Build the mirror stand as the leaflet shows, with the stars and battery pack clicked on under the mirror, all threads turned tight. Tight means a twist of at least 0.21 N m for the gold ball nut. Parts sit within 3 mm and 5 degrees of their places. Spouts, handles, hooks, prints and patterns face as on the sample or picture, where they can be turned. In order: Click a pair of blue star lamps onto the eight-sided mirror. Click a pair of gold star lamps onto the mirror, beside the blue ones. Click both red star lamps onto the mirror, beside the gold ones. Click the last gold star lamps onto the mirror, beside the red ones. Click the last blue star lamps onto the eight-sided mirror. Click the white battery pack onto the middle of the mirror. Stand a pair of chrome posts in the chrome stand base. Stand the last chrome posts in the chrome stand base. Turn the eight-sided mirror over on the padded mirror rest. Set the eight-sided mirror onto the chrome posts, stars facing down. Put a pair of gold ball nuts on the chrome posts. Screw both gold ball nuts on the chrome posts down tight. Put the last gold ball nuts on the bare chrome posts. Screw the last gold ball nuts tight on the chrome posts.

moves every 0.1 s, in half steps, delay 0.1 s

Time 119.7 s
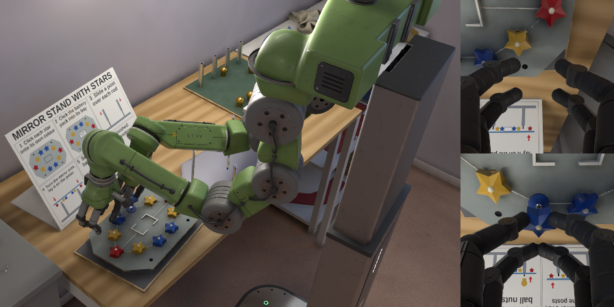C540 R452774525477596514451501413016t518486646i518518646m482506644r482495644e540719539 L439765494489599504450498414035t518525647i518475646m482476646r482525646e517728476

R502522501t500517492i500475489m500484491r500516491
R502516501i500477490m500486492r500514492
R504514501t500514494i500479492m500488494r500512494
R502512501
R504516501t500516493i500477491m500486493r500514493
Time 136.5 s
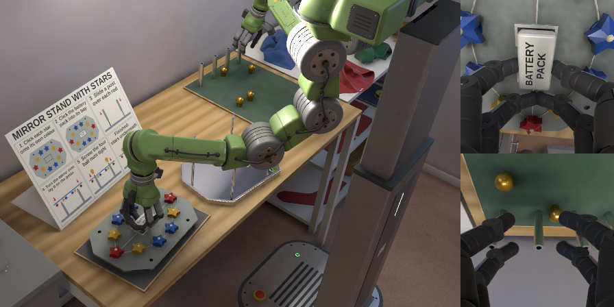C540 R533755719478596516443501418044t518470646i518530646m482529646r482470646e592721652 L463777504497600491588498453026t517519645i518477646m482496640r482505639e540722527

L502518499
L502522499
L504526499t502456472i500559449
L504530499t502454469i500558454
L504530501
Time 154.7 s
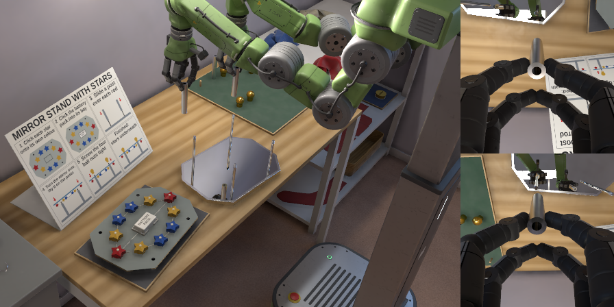C540 R518719615501600500439500421010t518487646i518514646m482505643r482494643e591683612 L481719590500600500439500421011t518513646i518486646m482494643r482505643e548679556

hold
hold
L506496500
hold
hold
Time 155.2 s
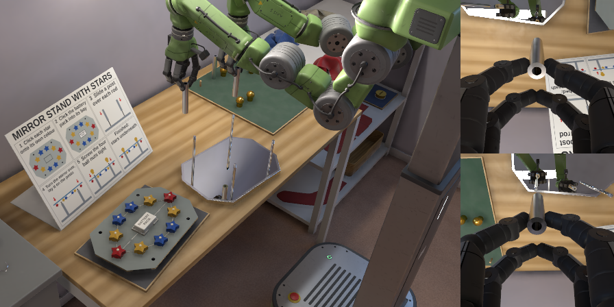C540 R519718614500600500439500421010t518487646i518514646m482505643r482494643e591683612 L482718589500600501439500421011t518513646i518486646m482494643r482505643e548679556

R501510502 L507502496
R502518501 L518504488501500502500
R504522501 L531508478
R502520501502500501500e498510501 L537512473501500502500
R504514501 L531512478501500502500
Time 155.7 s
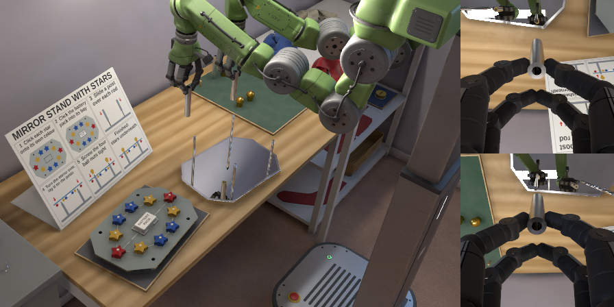C540 R518723614501600500439501421010t518487646i518514646m482505643r482494643e591686612 L485720586498600501439500421011t519513646i518486646m482494643r482505643e552681554

L521508485
L510504493
hold
hold
hold
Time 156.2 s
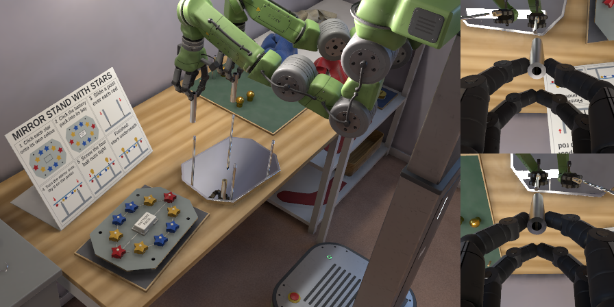C540 R518724615501600501439501421010t518487646i518514646m482505643r482494643e591687612 L489722583498600502439500421011t518513646i518486646m482494643r482505643e557684551

hold
hold
L506498500
L508498502
L506498502
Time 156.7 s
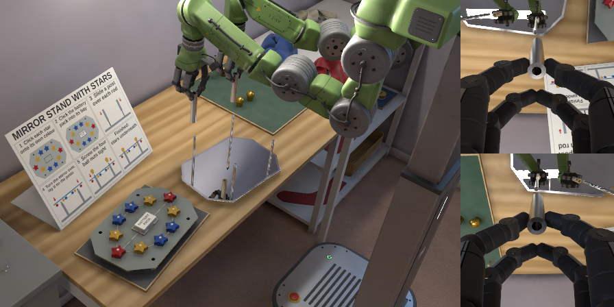C540 R518724614501600501439501421010t518487646i518514646m482505643r482494643e591687612 L489722583498600502439500421011t519513646i518486646m482494643r482505643e557684551

hold
hold
R509510498 L506510500
R511522499e506514500 L509524498
R511536499e512514501 L511538497
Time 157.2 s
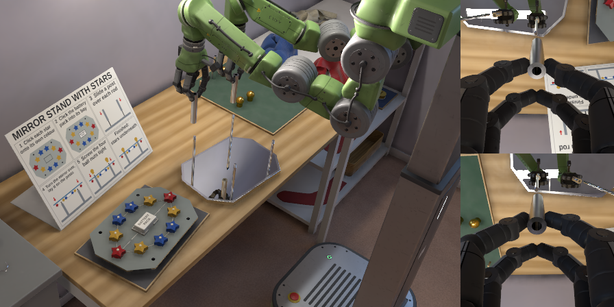C540 R519726614501600501439501421010t518487646i518514646m482505643r482494643e591688612 L490724583498600502439500421011t518513646i518486646m482494643r482505643e557685551

R511540499e510520501 L509540496e502518499
R509540498 L507540498
R506530500 L504532499
R504524499 L504524499
R502516501 L504514499
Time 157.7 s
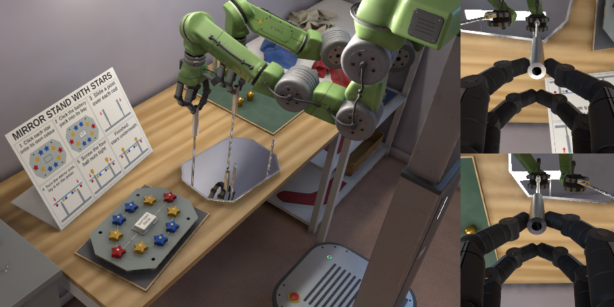C540 R520735614501600501439501421010t518487646i518514646m482505643r482494643e594693612 L491734583498600502439500421011t518513646i518486646m482494643r482505643e560691550

R504512501 L504512499
R504510501 L504512501
R504510501 L504508501
R504506501 L502506501
hold
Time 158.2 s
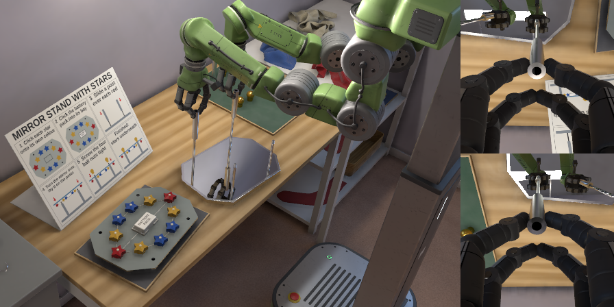C540 R520739614501600501439501421010t518487646i518514646m482505643r482494643e595696612 L491737583498600502439500421011t518513646i518486646m482494643r482505643e560694550

Le496516501
Le498516501
hold
hold
R502514501 L504514499
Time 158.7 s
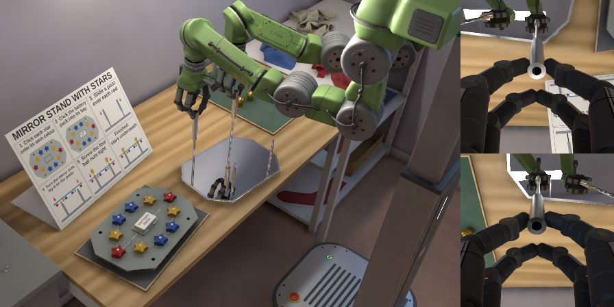C540 R520739614501600501439501421010t518487646i518514646m482505643r482494643e595696612 L491738583498600502439500421011t518513646i518486646m482494643r482505643e560696550

R502532501 L504532499
R504552499 L504554501
R504574499 L502566501
R502574501 L502572501
R502570501 L502570501
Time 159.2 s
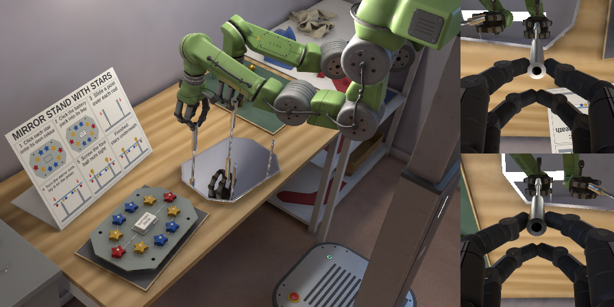C540 R520752614501600501439501421010t518487646i518514646m482505643r482494643e596702612 L491751583498600502439500421011t518513646i518486646m482494643r482505643e561702549

R504560501 L504560501
R504548499 L504548499
R504532499 L504532499
R504520499 L504520499
R504508501
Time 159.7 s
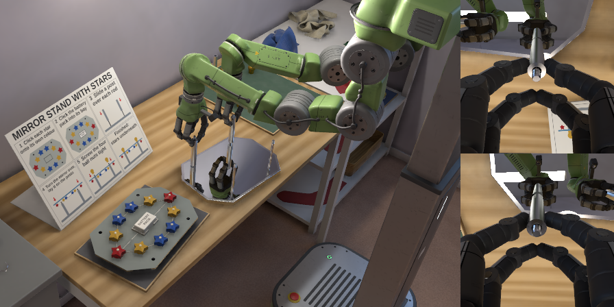C540 R520766614501600501439501421010t518487646i518514646m482505643r482494643e597708612 L491764583498600502439500421011t518513646i518486646m482494643r482505643e562709549

Rt500512495i500484494m500490496r500510496 L502502499t500488495i500519492m500511495r500489495
Rt500504499i500494499m500497499r500503499 Lt500496499i500507498m500504499r500496499
Rt500499500i500501500m500501500r500499500 Lt500501500i500499500m500499500r500501500
Rt500499500 L504500501t500501500i500499500m500499500r500501500
R502500499t500498499i500501499m500502499r500498499 Lt500502500i500498500m500498500r500502500
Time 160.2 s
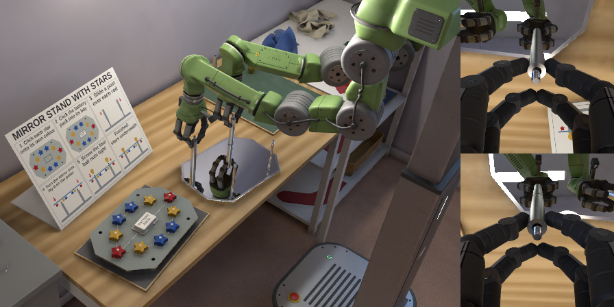C540 R520766614500600501439501421014t518485647i518515647m482506644r482493643e597708612 L491765583498600502439500421014t518514647i518484647m482493644r482506644e562710549

Rt500498500i500502500m500502500r500498500 Lt500502500i500498500m500498500r500502500
Rt500494500i500505500m500508501r500493501 Lt500506500i500495500m500493501r500507501
Rt500494500i500506500m500511502r500490502 Lt500506500i500494500m500490502r500511502
R504498501m500511503r500490503 Lt500505500i500496500m500490502r500511502
Rt500498500m500508502r500492502 Lm500492501r500509502
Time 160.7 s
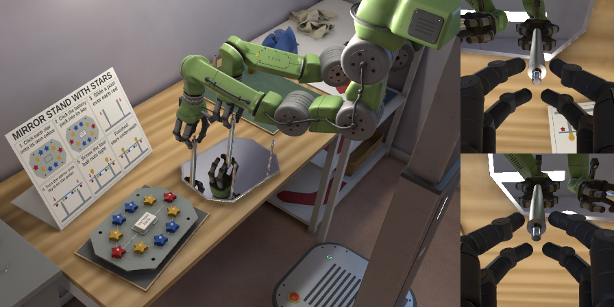C540 R520767614501600501439501421025t518479646i518520646m482515644r482485644e597709612 L491765583498600502439500421026t518520647i518479647m482485645r482514645e562710549

Rr500495502 Lm500495501
Rm500503501
R502496501r500498501 L502496499r500502500
R502482501 L502482499m500499500
R504462501 L502464501r500501500
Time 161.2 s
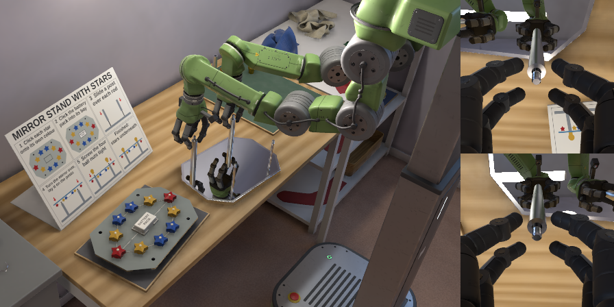C540 R520766614501600501439501421028t518478646i518522646m482521647r482479646e597709612 L491765583498600502439500421028t518522647i518478647m482479647r482521646e562710549

R504438501 L504440501
R505422504t500499500i500501500m500502500r500498500 L507424504t500502500i500498500m500498500r500502500
R508416515500502500500e491458508 L511418520500502500500e493480504
R513422535 L520426539500504500500
R522446571500506500500i500501500 L532450569498506499500
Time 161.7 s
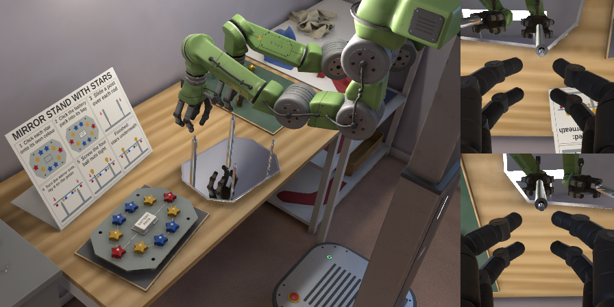C540 R521746618500600501438501422030t518477646i518523646m482523647r482477647e597701613 L493746587497600502438500422031t518523647i518476647m482477647r482523646e561703551

R530474598499508498500 L546478596498506499500
R534488614499508498500 L550492608499508498500
R535496618500508500500 L552496608499508498500
R536500616500508500500 L552498608501508498500
R536498616502508501500 L553498606500508500500
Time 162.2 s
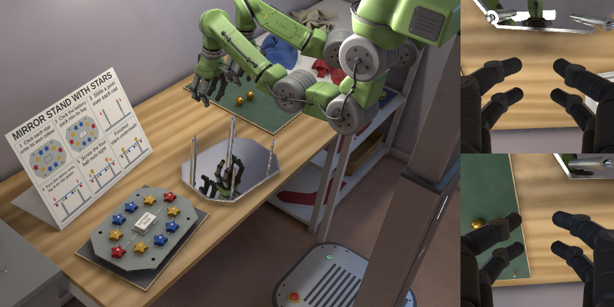C540 R528743644500600500433500426030t518477646i518524646m482523647r482477647e600700624 L504743611499600500433499426032t518524647i518476647m482477647r482524646e561701561

R536498616502508501500 L553498606500508500500
R536498616500508500500 L553498606502508499500
R536498616500508500500 L551498606502508499500
R534500614502506501500 L551500606501508498500
R532508607502506501500 L547506599500506500500
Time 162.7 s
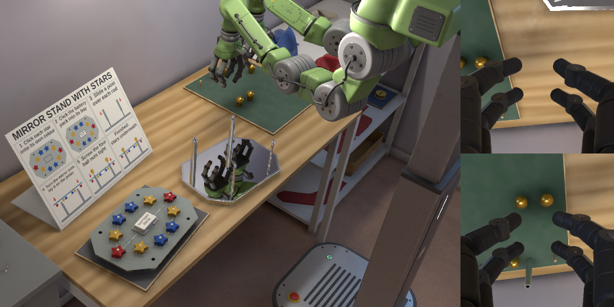C540 R538743678500600499427500431030t518477646i518524646m482523647r482477647e603698641 L518743643500600499427499432032t518524647i518476647m482477647r482524646e562696581

R530516594500506500500 L542516587502506501500
R519524557 L527526551
R509528521502502501500 L510530517
R502518499 L501520498
R500504494
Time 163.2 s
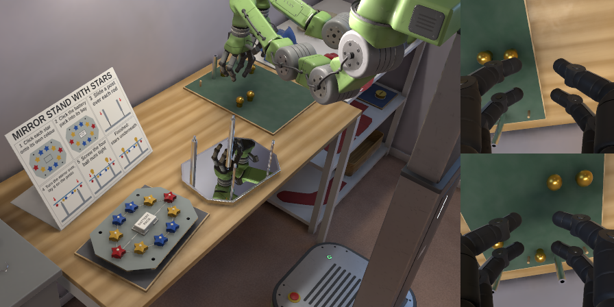C540 R542749693500600499425499434030t518477646i518524646m482523647r482476647e604697648 L524749656500600499425499434032t518524647i518476647m482477647r482524646e563695590

L500500494
hold
hold
hold
R501498496 L499498496
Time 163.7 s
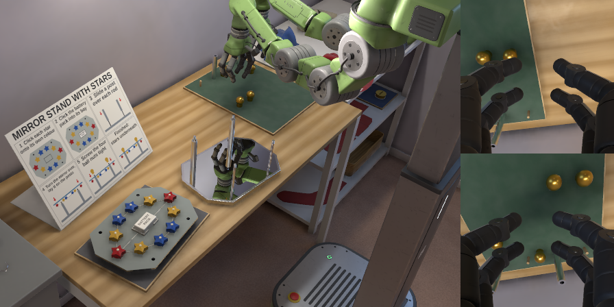C540 R542749692500600499425499434030t518477646i518524646m482523647r482476647e604698648 L524749656500600500425500433032t518524647i518476647m482477647r482524646e563696589

R499498496 L497498495
hold
hold
hold
hold
B504500498
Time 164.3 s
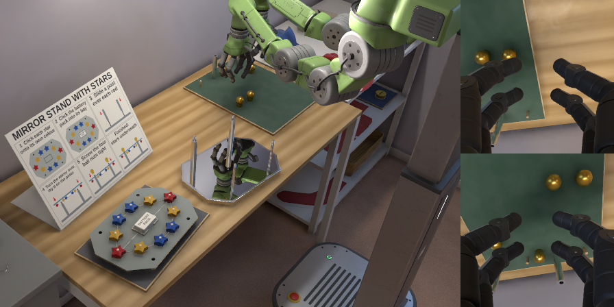C540 R541749692500600500425500434030t518477646i518524646m482523647r482476647e604698648 L524749656500600500425500433032t518524647i518476647m482477647r482524646e562696589

B511500494
B520500490
B528500486
B535499483
B541499480
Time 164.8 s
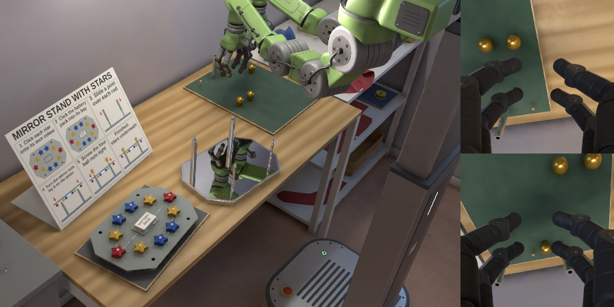C540 R538749703500600500423500437030t518477646i518524646m482523647r482476647e598698657 L519749667500600500423500437032t518524647i518476647m482477647r482524646e555696600

B545499477
B548499476
B549499475
B548499476
B546499477
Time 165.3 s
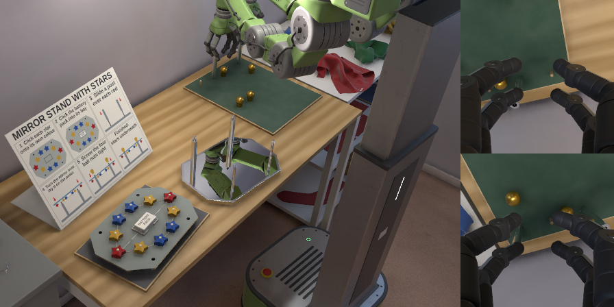C540 R532749726500600500418500443030t518477646i518524646m482523647r482476647e590698672 L510749692500600500418500443032t518524647i518476647m482477647r482524646e542696619

B543499479
B537499481
B531500484
B523500488
B515500492
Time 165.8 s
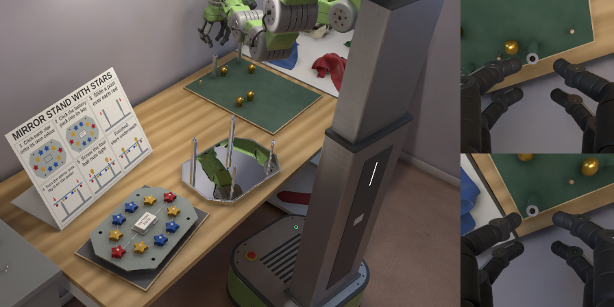C540 R528749748500600499414499449030t518477646i518524646m482523647r482476647e582698691 L504750716500600500414500449032t518524647i518476647m482477647r482524646e530696642

hold
hold
hold
hold
hold
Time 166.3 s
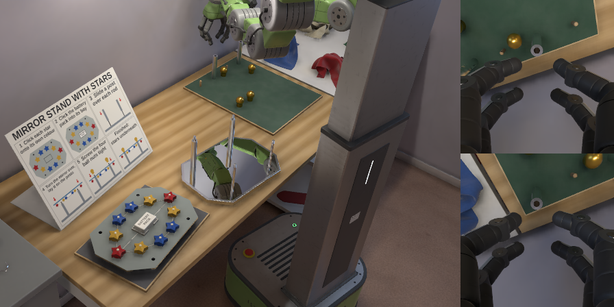C540 R529749748499600500413499450030t518477646i518524646m482523647r482476647e581698692 L504749716499600500414500450032t518524647i518476647m482477647r482524646e529696643

hold
hold
hold
hold
hold
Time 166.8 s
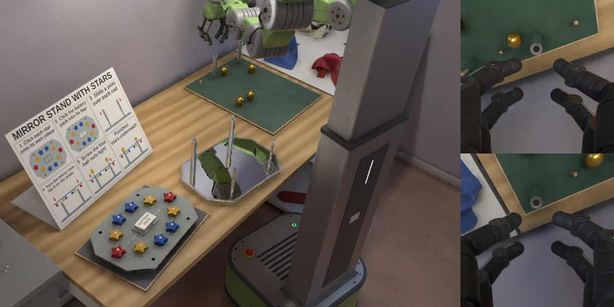C540 R528749749500600500413500450030t518477646i518524646m482523647r482476647e581698693 L504749717500600500414500450032t518524647i518476647m482477647r482524646e529696644

R503508497e497512503 L503508497e497512503
R503518497 L503518497
R503522497 L503522497
R503516497 L503516497
R505512495 L504512495
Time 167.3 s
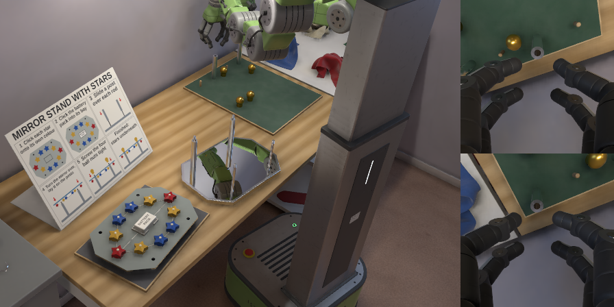C540 R529753749500600500413500450030t518477646i518524646m482523647r482476647e581701692 L504753717500600500414500450032t518524647i518476647m482477647r482524646e529699643

R504504495
hold
hold
R498514499502500499500 L499516498
R498532499 L498534499501502498500
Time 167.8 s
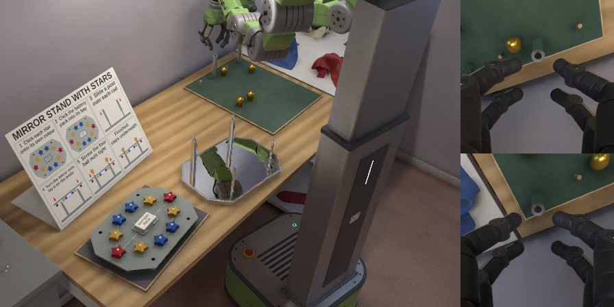C540 R529754748500600500413500450030t518477646i518524646m482523647r482476647e582702692 L505754716500600500414500450032t518524647i518476647m482477647r482524646e529699643

R498546499 L498546499
R496548499 L498548499
R498542499 L501544498
R501534498 L501534496
R503518497 L501518496
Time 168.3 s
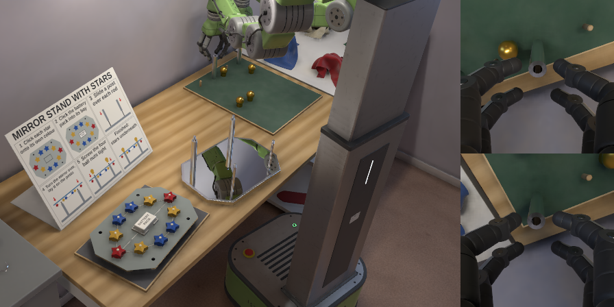C540 R528766749501600500413501450030t518477646i518524646m482523647r482476647e581705692 L504767717501600500413500450032t518524647i518476647m482477647r482524646e529703643

hold
hold
Rt500502500i500498500m500497500r500503500 Lt500497500i500503500m500503500r500498500
Rt500508500i500492500m500491500r500509500 Lt500491500i500509500m500508500r500492500
Rt500511500i500488500m500488500r500512500 Lt500488500i500512500m500512500r500488500
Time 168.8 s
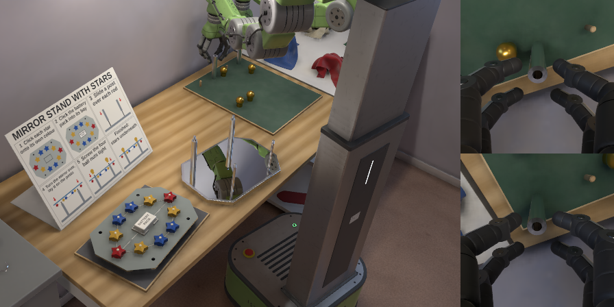C540 R529768749500600501413501450029t518478646i518523646m482522647r482478647e582706692 L504768717500600500413500450029t518522647i518477647m482478647r482523646e529704643

R501498498t500501500i500498500m500497499r500502499 Lt500498500i500502500m500502500r500497500
Rt500506498i500490497m500490496r500510496 Lt500494498i500508497m500509497r500492497
Rt501500500i500500499m500497500r500504500 Lt500489495i500516493m500515493r500486494
Rt500507498i500491497m500491498r500509498 Lt500482492i500525489m500524489r500477490
Rt500512496i500484494m500487495r500513495 Lt500484493i500523490m500518492r500482492
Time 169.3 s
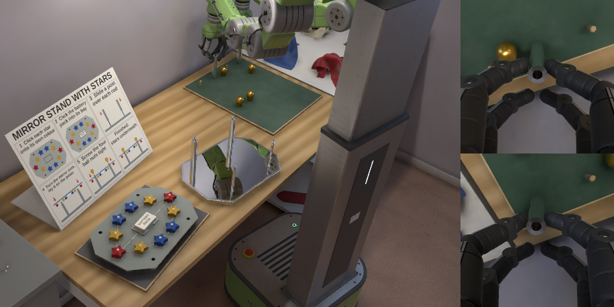C540 R529768749500600501413501450014t519485646i518515646m482511645r482489645e582706692 L504768717500600500413500450012t518514646i518486646m482493643r482508643e529704643

Rt500516493i500477490m500481490r500519490 Lr500487494
Rm500485492r500515492
Ri500477490m500485493r500515493 Lm500512494
Rt500515493i500478490
hold
R501496498 L501496496
R501482496 L501482496
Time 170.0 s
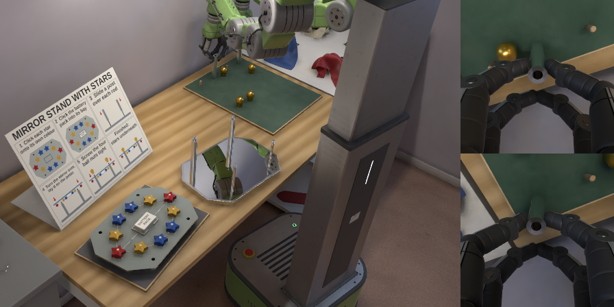C540 R529768749500600501413501450011t519486646i518513646m482505644r482494644e582706692 L504768717500600500413500450011t518513646i518486646m482495642r482506643e529704643

R501462496 L501466498
R501436498 L501442496
R501418496 L500422494
R496410486 L494414490
R489414472 L488416482
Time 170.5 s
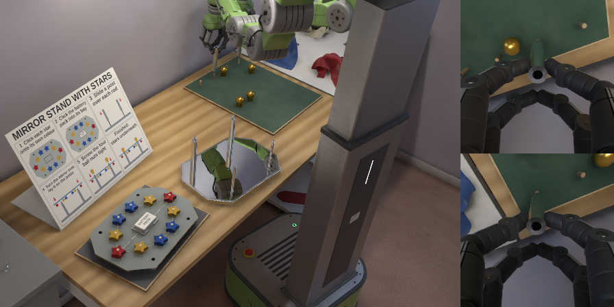C540 R529756749500600501413500450011t519486646i518513646m482505644r482494644e581703692 L504757717500600501413501450011t518513646i518486646m482495642r482506643e529701643

R476428445499498498500 L470428458498498499500
R460442420 L452440436
R451454401500498500500 L437454420498498499500
R448462392500496500500 L432464410500496500500
R448466390498496499500 L429470407
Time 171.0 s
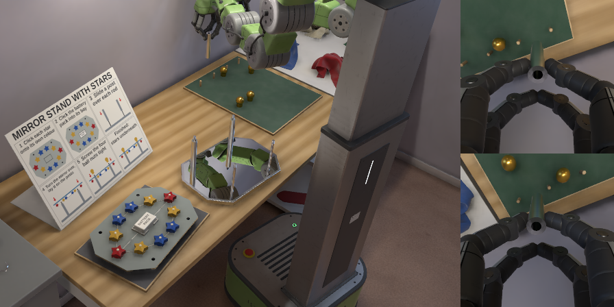C540 R521738733500600501414501449011t519486646i518513646m482505644r482494644e578698685 L495739705500600501414501449011t518513646i518486646m482495642r482506643e525697636

R448466392498496499500 L429472407498498499500
R449468394 L429472407496498501500
R451468395498498499500 L430472409496496501500
R449468394498496499500 L430472409
R449466394 L431472408498498499500
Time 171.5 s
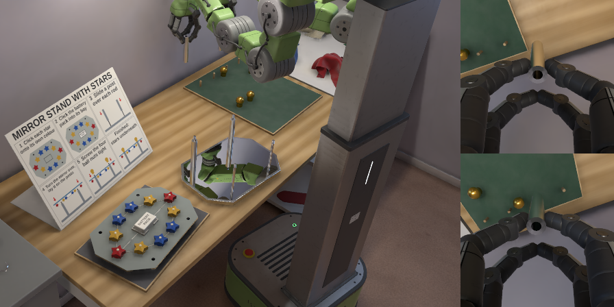C540 R507730704500600501416501446011t519486646i518513646m482505644r482494644e572694672 L476731681500600501415501447011t518513646i518486646m482495642r482506643e520694622

R450466392499498502500 L431470408500496500500
R451466395499496502500 L430470409
R454468400 L432470410498498501500
R458470407498498499500 L433470412498496501500
R470478431498498501500 L437470416
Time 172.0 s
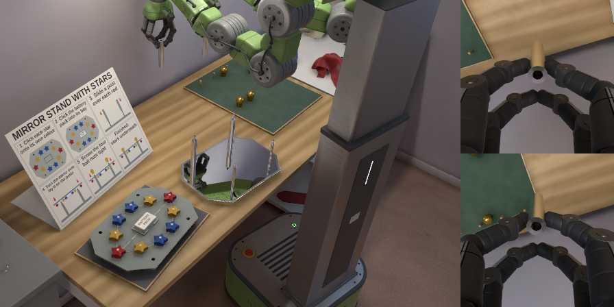C540 R492721676500600501417501444011t519486646i518513646m482505644r482494644e563687660 L457724656501600501416501445011t518513646i518486646m482495642r482506643e514687610

R483484458 L443474423498498501500
R495492480 L458478442
R502496494e496502499 L476484466e486478490
Rt500516493i501478490 L492492485
Ri501478490 L499496496
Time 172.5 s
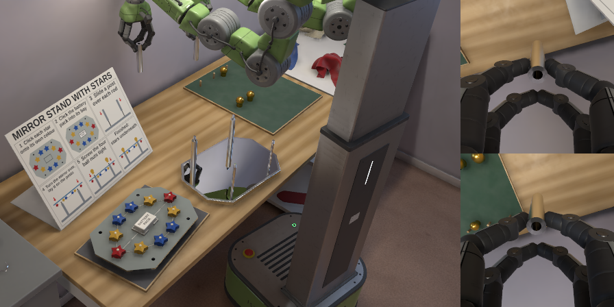C540 R487718665500600500418500443011t519486646i518513646m482505644r482494644e559684655 L443718639500600500417500443011t518513646i518486646m482495642r482506643e508681604

Ri501478490
Ri501478490
Ri501478490
Ri501478490 L504498499
Ri502478490
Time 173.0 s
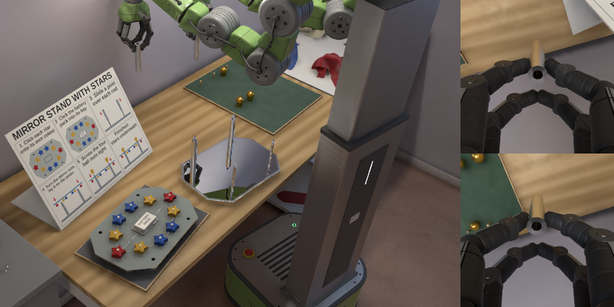C540 R487718665500600500418500443010t519487646i518513646m482505644r482494644e559684655 L442718638500600500418500443011t518513646i518486646m482495642r482506643e507680604

R506498500i502478490
Ri502478490
Ri502478490
R504496501i502478490
Ri502478490
Ri502478490 B498500501
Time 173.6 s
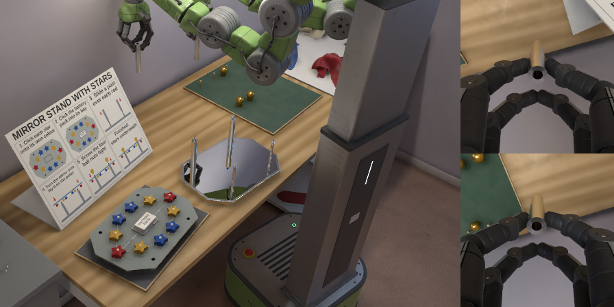C540 R487718665500600500418500443010t519487646i518513646m482505644r482494644e559684655 L442718638500600500418500443011t518513646i518486646m482495642r482506643e507680604

R504498499i502478490 B491498505
Ri502478490 B480495510
Ri502478490 B469493515
Ri502478490 B459491520
Ri502478490 B451489524
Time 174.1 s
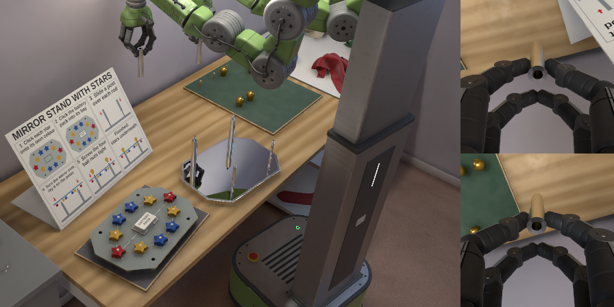C540 R491719659500600499419500441010t519487646i518513646m482505644r482494644e564684649 L447719630500600499419500441011t518513646i518486646m482495642r482506643e514680597

Ri502478490 B443487528
Ri502478490 B439486530
Ri502478490 B436485532
Ri502478490 B435485532
Ri502478490 B434485532
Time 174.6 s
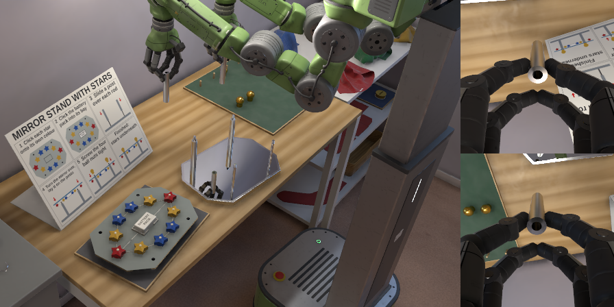C540 R514718625500600500427500432010t519487646i518513646m482505644r482494644e589684623 L474718591500600500427500432011t518513646i518486646m482495642r482506643e546680564

Ri502478490 B436485532
Ri502478490 B439485531
Ri502478490 B444487528
Ri502478490 B451489524
Ri502478490 B460491520
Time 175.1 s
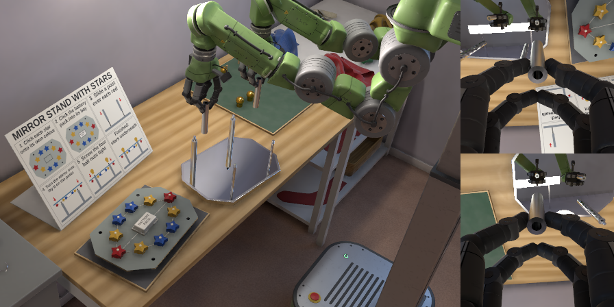C540 R538718598500600500434500425010t519487646i518513646m482505644r482494644e609684606 L501718561500600500434500425011t518513646i518486646m482495642r482506643e572680544

Ri502478490 B470493515
Ri503478490 B480496510
Ri503478490 B490498505
Ri503478490
Ri503478490
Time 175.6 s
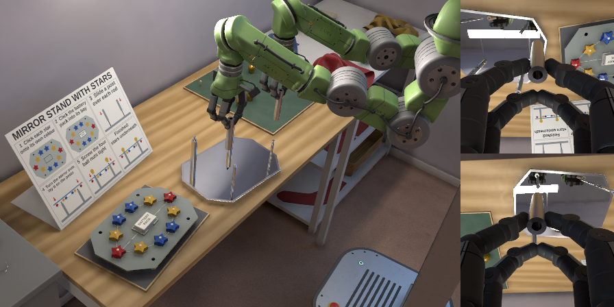C540 R550718586500600500438500421010t519487646i518513646m482505644r482494644e621684598 L515718547500600500438500422011t518513646i518486646m482495642r482506643e586680534

Ri503478490
Ri503478490
Ri503478490
Ri503478490
Ri503478490
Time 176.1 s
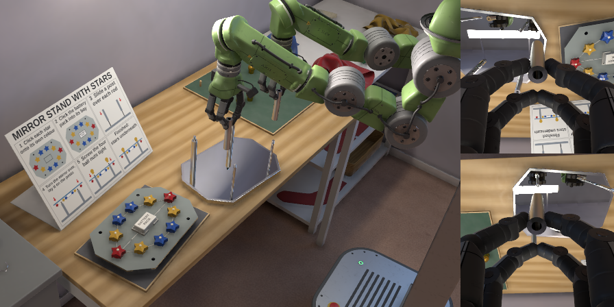C540 R549718586500600500438500421010t519487646i518513646m482505644r482494644e621684598 L514718547500600500438500422011t518513646i518486646m482495642r482506643e587680534

Rt499515493i503478490
Ri503478490
Ri503478490
R504506499i503478490 L507500504
R505516497i503478490 L514504510
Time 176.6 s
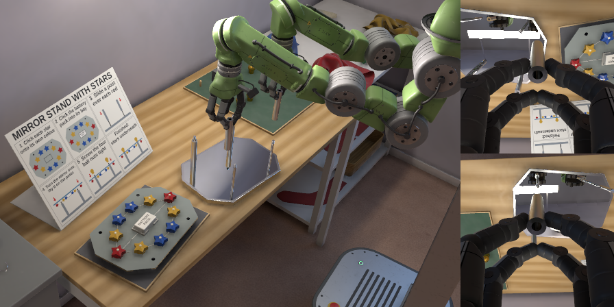C540 R549718587500600500438500421010t518487646i518513646m482505644r482494644e621684598 L514718547500600500438500422011t518513646i518486646m482495642r482506643e587680534

R505522497502500501500i503478490 L523514523
R504522499i503478490e501512498 L528522533
R504518501i503478490 L526522532501498502500
Ri503478490 L520516524
Ri503478490 L513508514
